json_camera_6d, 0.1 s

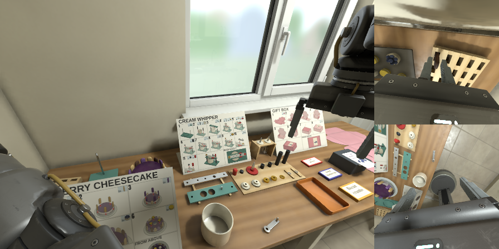R 306 37 332, 0 88 47, 77 30 -57, 110. L -636 310 579, 0 88 47, -13 -47 87, 22. Base. Camera 1357, 0 -88 -47
{"right": {"position": [0.306, 0.037, 0.332], "rotation": [0.642, -0.363, 0.675, 0.766, 0.304, -0.566], "gripper": 0.110}, "left": {"position": [-0.636, 0.310, 0.579], "rotation": [-0.991, 0.061, -0.115, -0.130, -0.470, 0.873], "gripper": 0.022}, "base": [0.000, 0.000, 0.000]}

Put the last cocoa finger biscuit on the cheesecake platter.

{"right": {"position": [0.306, 0.037, 0.332], "rotation": [0.642, -0.363, 0.675, 0.766, 0.304, -0.566], "gripper": 0.110}, "left": {"position": [-0.636, 0.310, 0.580], "rotation": [-0.991, 0.061, -0.115, -0.130, -0.470, 0.873], "gripper": 0.010}, "base": [0.000, 0.000, 0.000]}
